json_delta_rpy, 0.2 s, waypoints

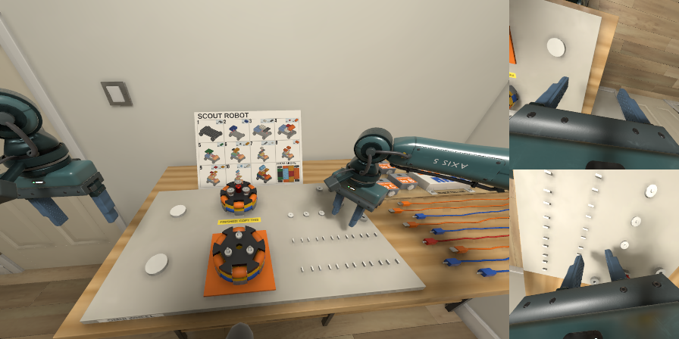R 424 -272 74, 0 0 -100, 86 51 0, 40. L 385 323 158, 0 0 -100, -1 100 0, 90. Base. Head -4 32. Camera 118 -6 426, 84 -6 -53, -7 -100 0

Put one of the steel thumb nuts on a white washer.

{"right": {"position": {"x": 20.1, "y": -71.6, "z": -10.0}, "rotation": {"roll": -0.3, "pitch": -0.2, "yaw": -0.3}}, "left": {"position": {"x": -0.9, "y": -0.7, "z": -0.7}, "rotation": {"roll": 0.2, "pitch": 0.0, "yaw": 0.8}}, "base": {"forward": -0.5, "left": 0.1, "turn_left": 0.0}, "head": {"pan": 0.1, "tilt": 0.2}}
